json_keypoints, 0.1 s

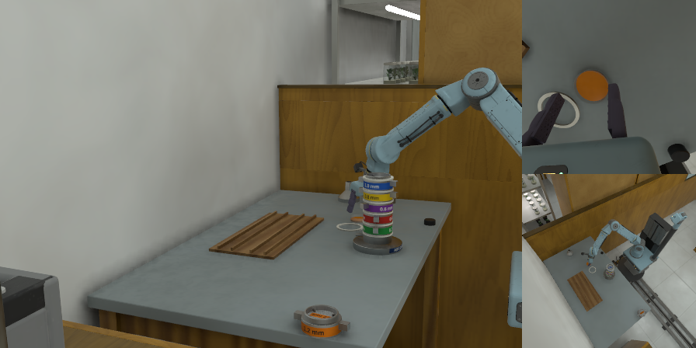R 612 -225 47, 29 -17 -94, -50 -87 0, 64. Base. Camera 182 1540 505, 40 -90 -19, -91 -40 -2
{"arm": {"points": [577.2, -204.7, 159.5, 633.5, -188.8, 46.6, 591.4, -261.4, 46.6]}, "base": [0.0, 0.0, 0.000]}

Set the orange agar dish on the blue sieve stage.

{"arm": {"points": [576.2, -204.3, 153.4, 632.6, -188.3, 40.6, 590.5, -261.0, 40.5]}, "base": [0.0, 0.1, 0.000]}
